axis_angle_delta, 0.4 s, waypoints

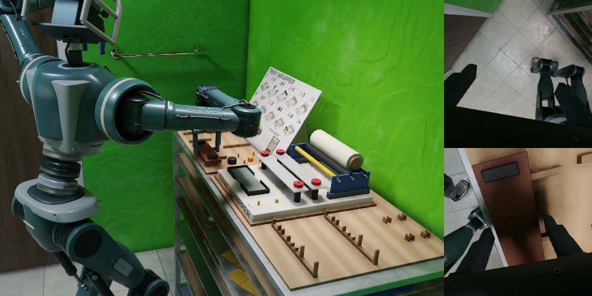R 426 -151 39, 0 0 -100, 87 -49 0, 70. L 357 412 328, 0 0 -100, 0 -100 0, 110. Base. Camera -660 -1153 640, 70 60 -37, 66 -75 3

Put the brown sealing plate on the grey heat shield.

right position: 0.0 0.0 -0.5; rotation: 0.64 -0.04 0.77 0.3
left position: 0.0 0.0 0.0
base: 0.0 0.0 0.0
